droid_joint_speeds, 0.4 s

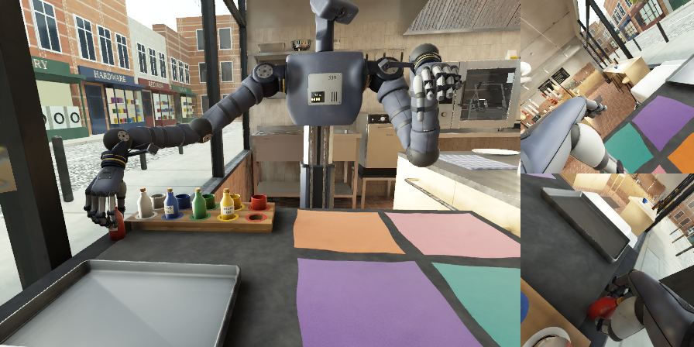R joints 32 46 -1 51 62 -63 -42, 582 -576 55, 0 0 -100, 98 19 0, 32, tips 15 24 124, 21 70 125, 4 72 125, -12 67 122, -28 68 109. L joints 29 16 -3 137 22 -100 11, 509 190 322, 41 -9 -91, -89 19 -42, 96, tips 15 12 123, 21 -106 124, 4 -106 125, -13 -107 122, -28 -104 102. Torso joints 788. Base. Camera 1192 -116 325, -97 -12 -23, -12 99 -2

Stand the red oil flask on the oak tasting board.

[0.00, 0.04, 0.01, 0.09, 0.00, -0.06, 0.07, 0.82, 0.001, 0.004, -0.002, -0.001, -0.003, -0.002, 0.000, -0.004, -0.001, 0.000, -0.006, 0.000, 0.000, 0.000, 0.000, 0.00, 0.00, 0.00, 0.00, 0.00, 0.00, 0.00, 0.00, 0.000, 0.000, 0.000, 0.000, 0.000, 0.000, 0.000, 0.000, 0.000, 0.000, 0.000, 0.000, 0.000, 0.000, 0.000, 0.000, 0.000, 0.000, 0.000]
